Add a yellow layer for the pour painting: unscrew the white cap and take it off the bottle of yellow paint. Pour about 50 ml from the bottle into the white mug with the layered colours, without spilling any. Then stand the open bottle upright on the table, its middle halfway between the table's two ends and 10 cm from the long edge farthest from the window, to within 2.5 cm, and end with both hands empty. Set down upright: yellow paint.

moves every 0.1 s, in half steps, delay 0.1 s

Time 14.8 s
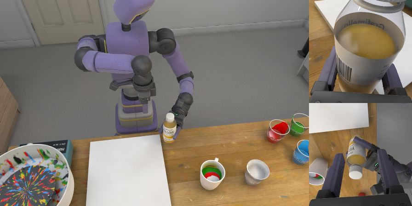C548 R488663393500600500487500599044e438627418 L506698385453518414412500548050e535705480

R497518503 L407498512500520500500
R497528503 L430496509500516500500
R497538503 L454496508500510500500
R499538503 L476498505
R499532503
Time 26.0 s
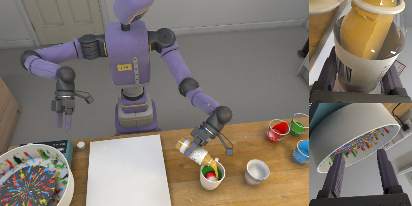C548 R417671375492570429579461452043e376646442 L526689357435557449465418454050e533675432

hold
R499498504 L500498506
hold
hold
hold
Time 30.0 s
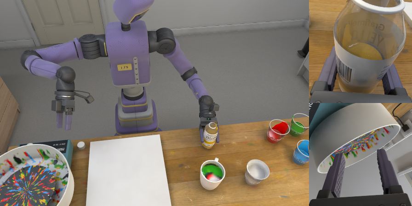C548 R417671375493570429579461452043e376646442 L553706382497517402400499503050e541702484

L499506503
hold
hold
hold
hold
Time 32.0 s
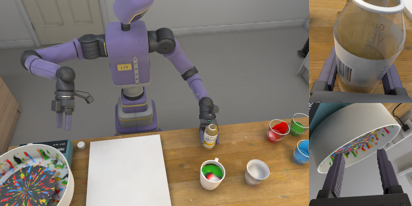C548 R417671375493571429579461452043e376646442 L553708382497517402400500503050e542701484

L499498503500500500518
hold
hold
hold
hold
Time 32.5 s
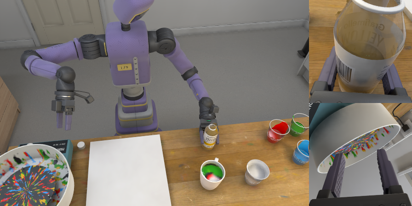C548 R417671375492570429579461452043e376646442 L553708382497518402400500503050e541701484

hold
hold
hold
hold
hold
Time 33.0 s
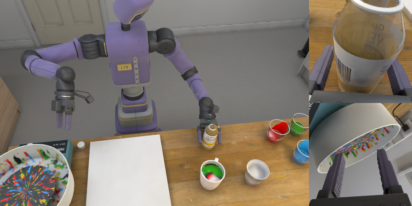C548 R417671375492570429579461452043e376646442 L553708382497518402400500503068e541701484

hold
L499496511
L500494525504500499500
L499484544510500499500
L499468563519500500500
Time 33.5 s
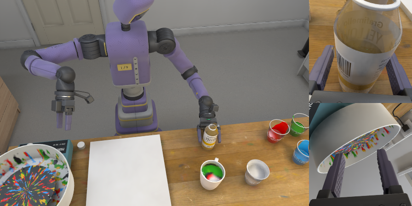C548 R417671375493571429579461452043e376646442 L553708384497519402400500503068e541701486

L499454565527500500500
L501446550534500500500
L503448535532500501500
L503454529527500498500
L500464521520500498500
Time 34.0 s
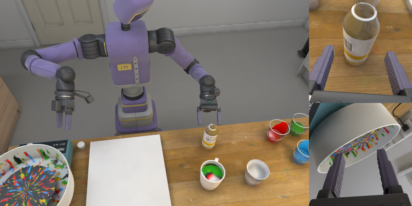C548 R417671375493570429579461452043e376646442 L553696398497542410400499503068e546697493

L498476515515500500500
L499486509
hold
hold
hold
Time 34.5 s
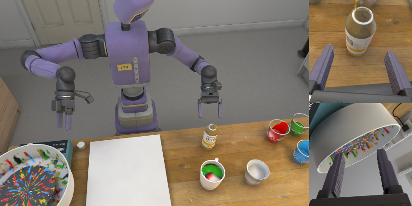C548 R417671375492570429579461452043e376646442 L553691402498553415400500503068e551692491

hold
L501498502
L500498500
hold
hold
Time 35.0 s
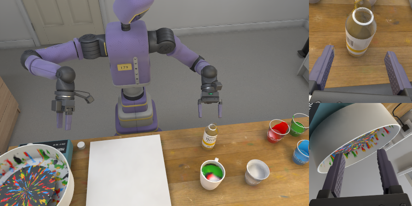C548 R417671375492570429579461452043e376646442 L553691401498552415400500503068e551692491

hold
hold
hold
hold
hold
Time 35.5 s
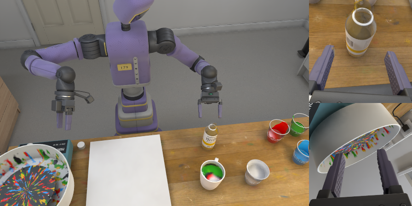C548 R417671375492570429579461452043e376646442 L553691401498552415400500503068e551692491

hold
hold
hold
hold
hold
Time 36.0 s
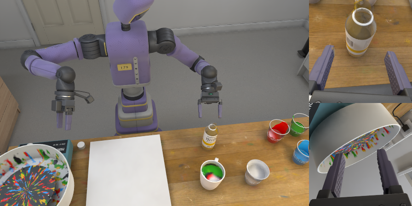C548 R417671375492570429579461452043e376646442 L553691401498552415400500503068e551692491

hold
hold
hold
hold
hold
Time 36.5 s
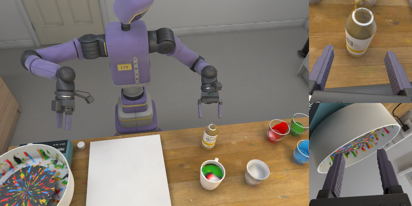C548 R417671375492570429579461452043e376646442 L553691401498552415400500503068e551692491

done
